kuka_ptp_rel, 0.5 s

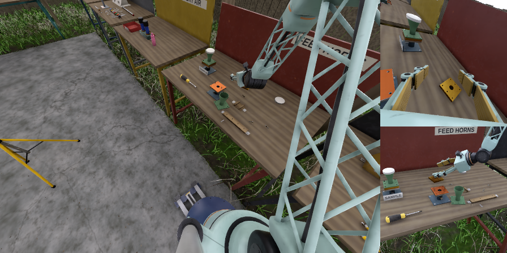R joints -16 46 117 -2 -44 -19, 964 283 135, 83 27 -49, 44 -85 29, 103. Torso joints 143. Camera 42 242 710, 49 25 -84, 45 -89 0

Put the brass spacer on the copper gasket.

PTP_REL {A1 -3.33, A2 1.21, A3 -8.26, A4 35.19, A5 10.74, A6 -12.41}
